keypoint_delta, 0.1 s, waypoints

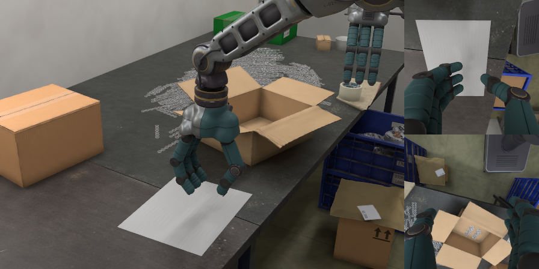R 523 501 1606, 0 100 0, -28 0 -96, 202, tips 0 -119 232, 37 116 235, 0 116 235, -37 116 235. L 27 704 1189, 0 100 0, 89 0 -46, 50, tips 0 40 232, 37 -38 235, 0 -38 235, -37 -38 235. Camera 816, 1 43 90, 100 -1 0

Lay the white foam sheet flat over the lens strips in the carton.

R500500500500500500500500500 L500500500496500502504500498t500499500i500500500m500500500r500500500
